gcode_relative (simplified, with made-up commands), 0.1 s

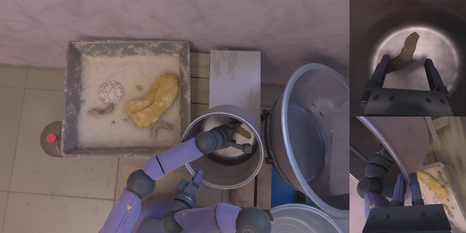R 405 -61 238, 78 -30 -55, -49 26 -83, 11. L 567 -166 181, 37 -61 -70, -87 5 -50, 64. Camera 445 20 1128, 14 3 -99, 20 -98 0

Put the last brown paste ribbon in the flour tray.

T1 G91 G1 X0.0 Y0.0 Z0.0 A0.0 B0.0 C0.0 S7.4
T2 G91 G1 X2.8 Y-1.2 Z-5.1
